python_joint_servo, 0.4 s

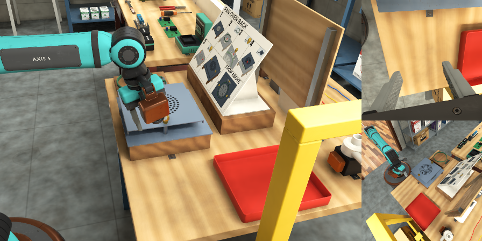R joints 35 -8 97 -1 78 74, 518 -324 1074, 17 -15 -97, 93 -30 21, 64. Camera 26 -944 1649, 57 58 -59, 73 -68 3
arm.servo_j([0.609, -0.142, 1.689, -0.022, 1.363, 1.283])
arm.gripper.move(0.064)

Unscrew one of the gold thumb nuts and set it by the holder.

arm.servo_j([0.453, -0.005, 1.590, -0.017, 1.496, 2.324])
arm.gripper.move(0.048)
